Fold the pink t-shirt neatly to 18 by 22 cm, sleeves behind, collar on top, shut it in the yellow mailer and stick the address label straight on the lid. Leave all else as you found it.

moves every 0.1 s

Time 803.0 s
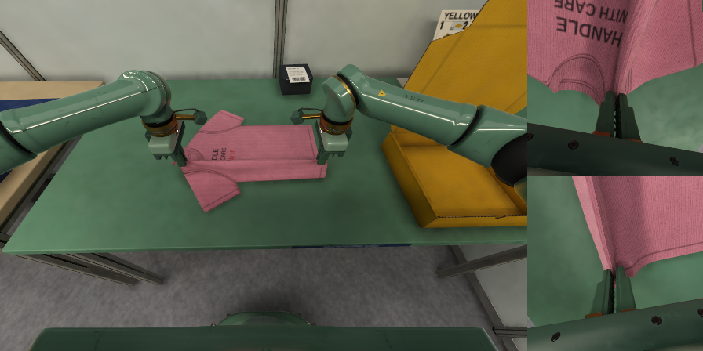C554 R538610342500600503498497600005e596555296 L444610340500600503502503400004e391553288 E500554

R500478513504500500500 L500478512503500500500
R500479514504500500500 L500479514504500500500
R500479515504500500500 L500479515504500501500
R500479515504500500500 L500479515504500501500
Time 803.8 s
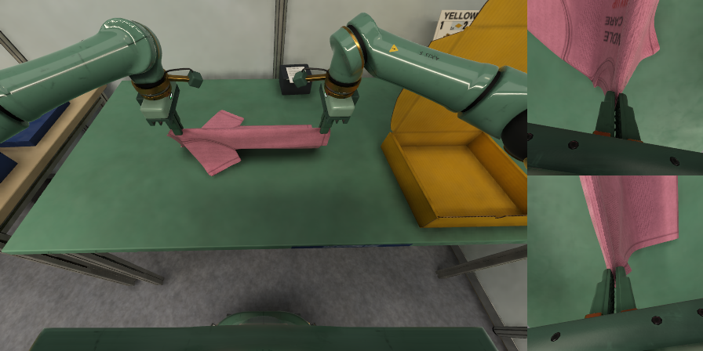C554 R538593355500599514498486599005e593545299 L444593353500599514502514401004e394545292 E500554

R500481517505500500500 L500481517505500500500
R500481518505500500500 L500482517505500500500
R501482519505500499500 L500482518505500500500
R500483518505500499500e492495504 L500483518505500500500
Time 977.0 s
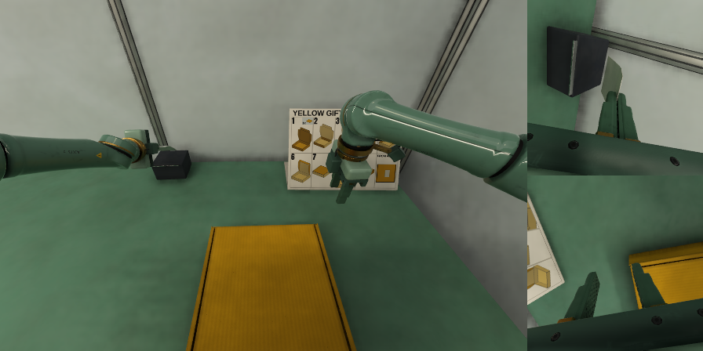C538 R545590346500599511504511401045e600543293 L407589404494544590497410544000e397533291 E500538

B491500500
B477500500
B463500500
B452500500
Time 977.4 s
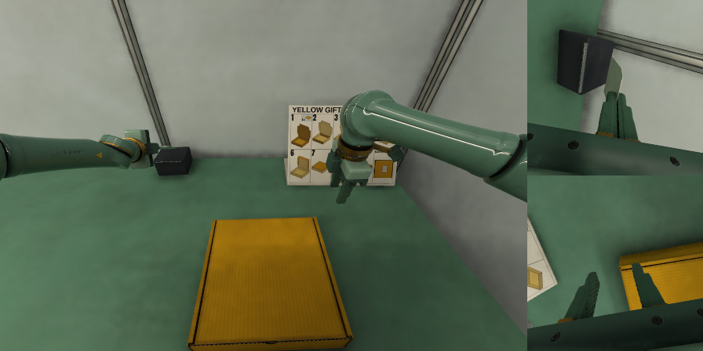C538 R545590346500599511504511401045e600543292 L407590404494544590497410544000e397533290 E500538

B446500500
B446500500
B453500500
B465500500
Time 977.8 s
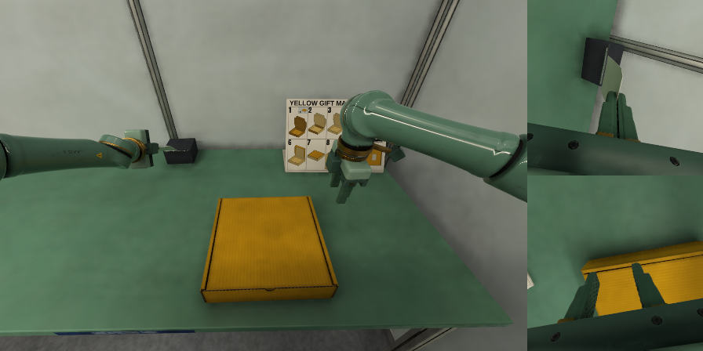C538 R545590347500599511504511401045e600543294 L407589405494543590497410543000e397534292 E500538

B481500500
hold
hold
hold
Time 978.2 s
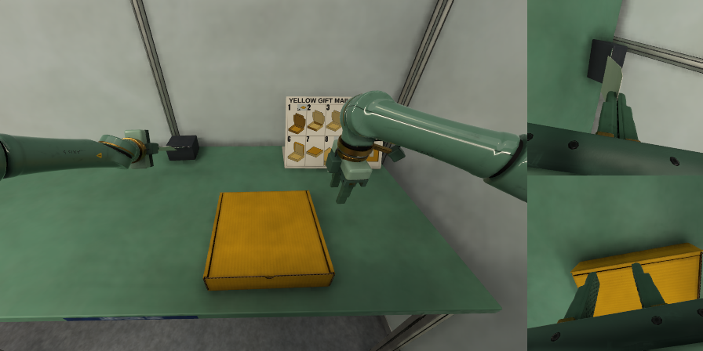C538 R545590346500599511503511401045e600543292 L407589404494544590497410544000e397533290 E500538

hold
hold
hold
hold
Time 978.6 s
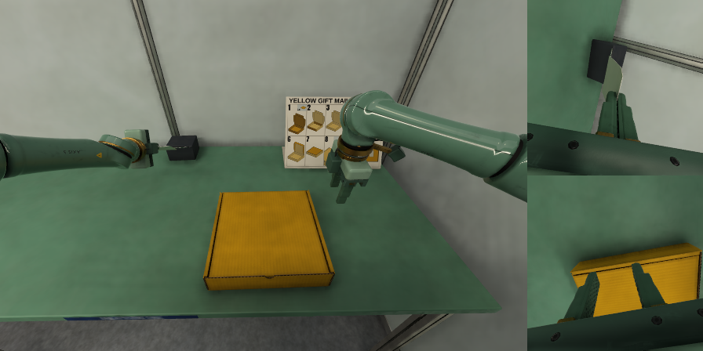C538 R545590346500599511504511401045e600543293 L407589404494544590497410544000e397533291 E500538

hold
R500499499500500500497 L501499498
R498500500 L506498493
R496500501 L512496487
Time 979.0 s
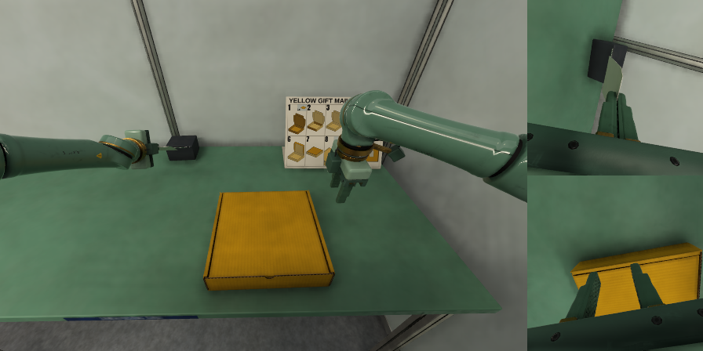C538 R545590346500599511504511401042e600543293 L408589403494544590497410544000e396533290 E500538

R493501501 L519495479
R492501502500500500495 L524495474
R491501502 L527494473
R492501503500500500497 L528495474
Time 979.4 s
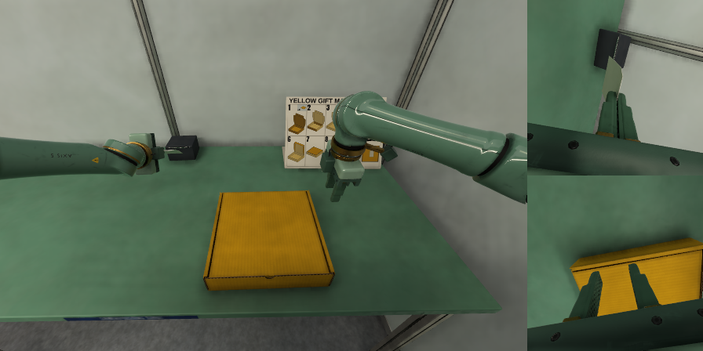C538 R542591348500599511503511401037e597543295 L417587393494543590498410543000e392529286 E500538

R492501503 L529496474500501500500
R492501502501500500497 L529497474
R491501502 L529498475
R492501502500500500497 L530499476
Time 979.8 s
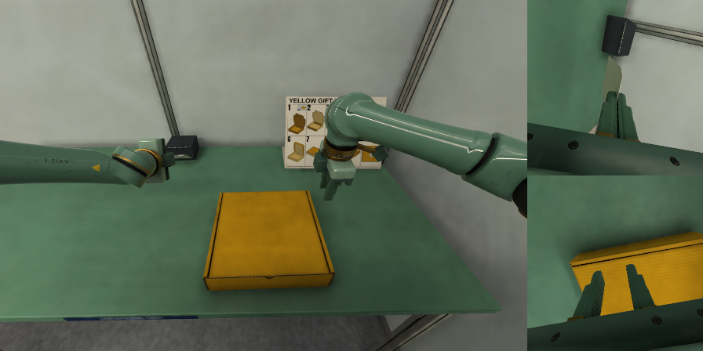C538 R538591349500599511503511401031e594544296 L429586383494543590498410543000e390527285 E500538

R493501502 L531499477
R493501502 L531500477
R493501502 L531500477
R493500502500500500495 L531501477499501500500
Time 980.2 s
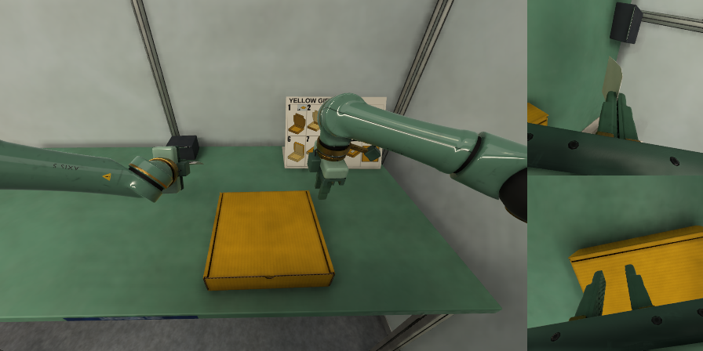C538 R535592350500599511503511401028e591544298 L442585373494543590498410543000e393526287 E500538

R494500502 L532502478e509507508
R494500502 L532501479e511512510
R494501501 L532501479
R494501501500500500496 L534501479
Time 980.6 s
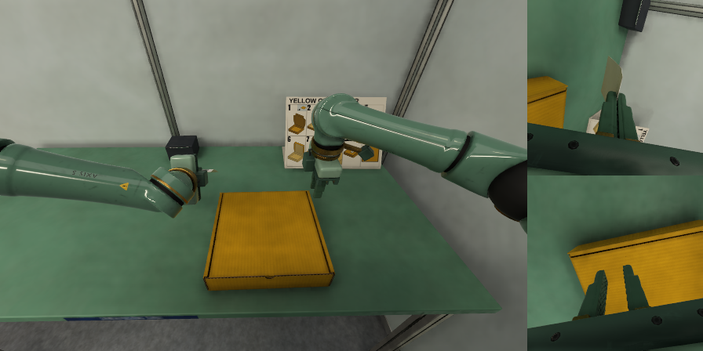C538 R532593351500599510503510401023e588544299 L456586363495544590498410544000e398529291 E500538

R494501502 L534502480
R494501502500500500497 L534503480
R493501502 L533503480500501500500
R493500501 L534503480
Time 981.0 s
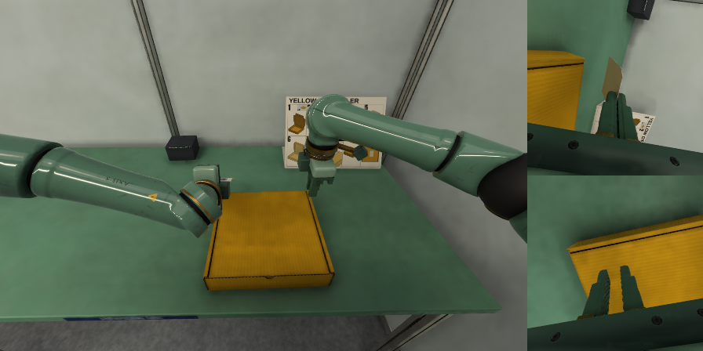C538 R529593352500599510503510401016e585544300 L470587355496544590498410544000e408531296 E500538

R493500501 L533503482
R492501502500499501495 L534503482
R491502503 L533503482
R490501503500500500500 L533504483
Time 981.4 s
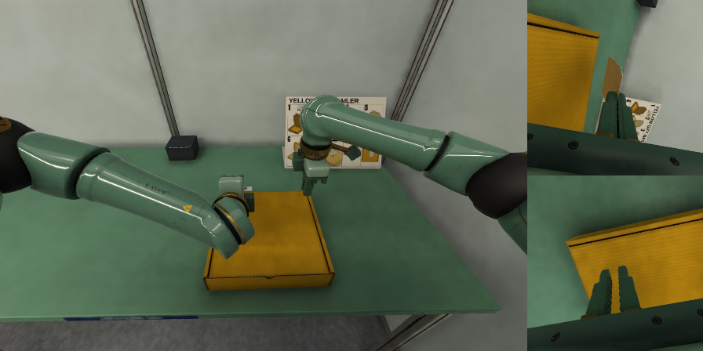C538 R526594353499600510504510401011e582545301 L485589347496544590498410544000e421533301 E500538

R489501503 L533507484
R487502504500500500489 L533510484
R486503505 L533513484
R485502505 L531513485
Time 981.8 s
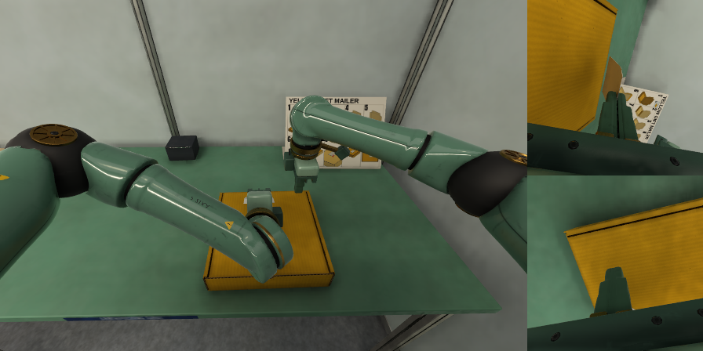C538 R521595355500600509504509401000e576545302 L499593341496544590498410544000e436538303 E500538

R487502503 L525511489
R491501502 L517508492
L509504495
L503501498500501500500
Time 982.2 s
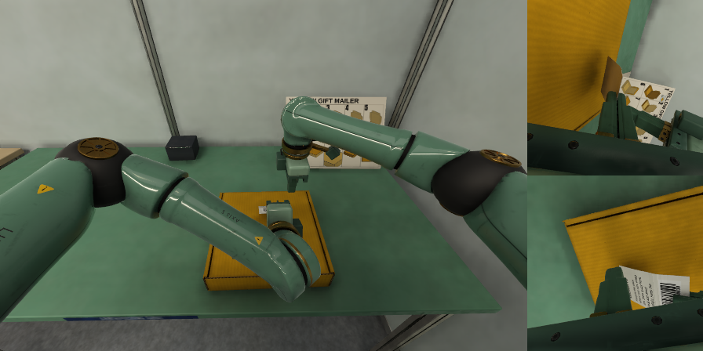C538 R517596356500600510504510401000e572546303 L507597337496544590498410544000e445541303 E500538

R499499500
hold
hold
R500500499
L501501499
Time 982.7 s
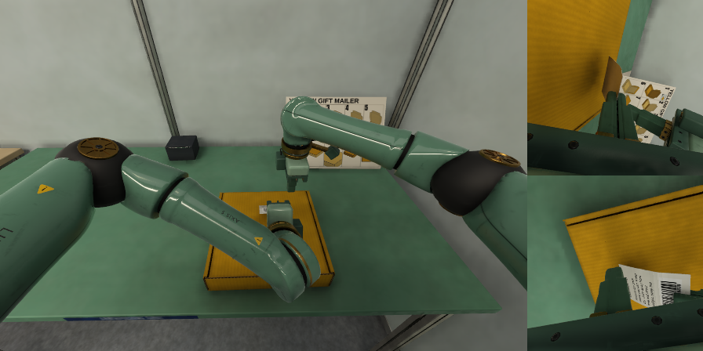C538 R517596356500600510504510401000e572546303 L507597337497544590499410544000e445541303 E500538

L503503498
R499500499 L504504498500501500500
R499501499 L502505498
R498502499 L500505499
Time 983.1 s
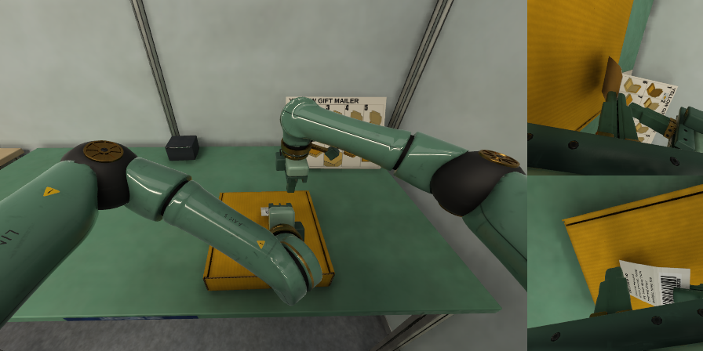C538 R516596356499600510504510401000e572546303 L508599336497544590499410544000e446543303 E500538

R498502499 L500505499
R497502498 L500505499
R497503498 L500505498
R496503498 L500505497499500500500
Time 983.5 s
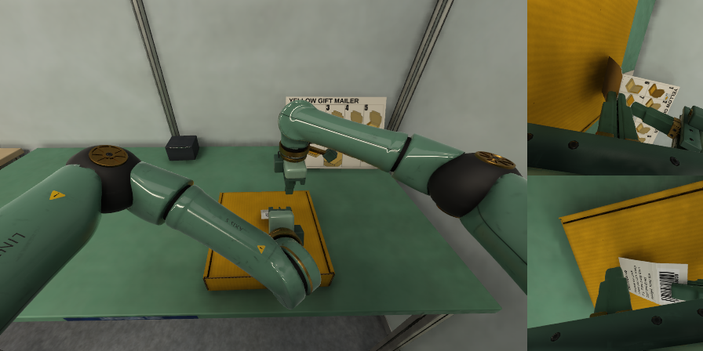C538 R515597355500600510504510401000e571547303 L508601336497544590499410544000e446544303 E500538

R496503498 L500505496498500500500
R497503498 L500505495498500500500
R497504498 L500504495498500500500
R497504498 L500503497498500500500
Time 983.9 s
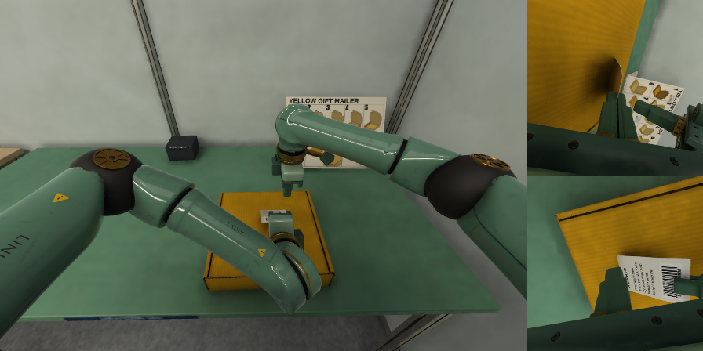C538 R514599355500600510504510401000e570548303 L508603335497546588499411546000e446545303 E500538

R496504498 L500502498
R496504498 L500502498499500500500
R496503498 L500502498498500500500
R496503498 L500502498
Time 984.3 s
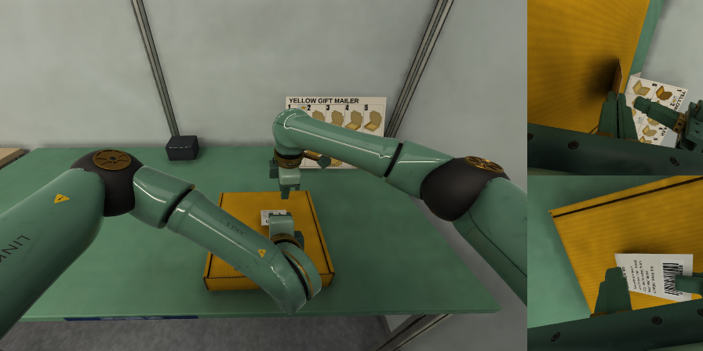C538 R512601354499600510504510401000e569549303 L508605334497549587499413549000e446546303 E500538

R496504498 L500502499499500500500
R497504498 L500502499499500500500
R497503498 L500502498498500500500
R496503498 L500502498
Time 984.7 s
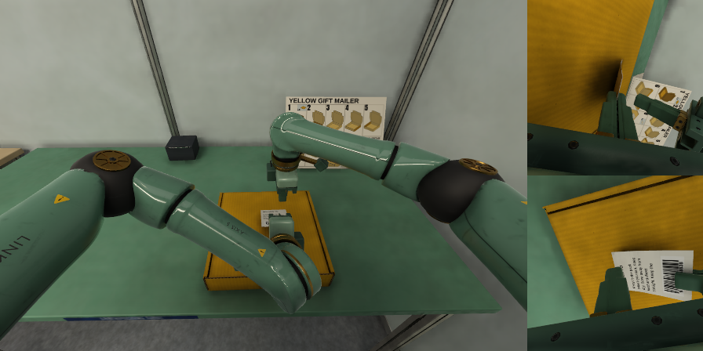C538 R511603354500600510504510401000e568550303 L508606334497550586499414550000e446546303 E500538

R496504498 L500502498499500500500
R496504498 L500502499499500499500
R496504498 L500502499498500499500
R496504498 L500503498498500500500
